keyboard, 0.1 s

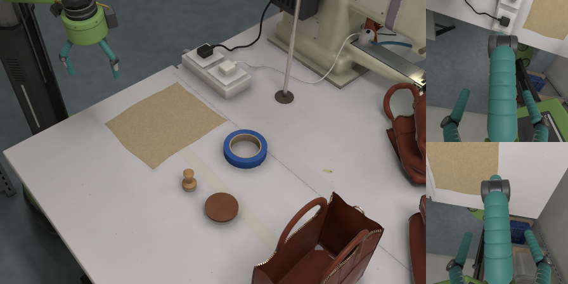R -256 667 815, 4 100 5, -14 6 -99, 102. L -42 523 1189, 0 100 0, -9 0 -100, 102. Camera 935, 0 75 66, 100 1 0

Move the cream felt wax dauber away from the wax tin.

R> d11 f5 s3 i4 e3 l3
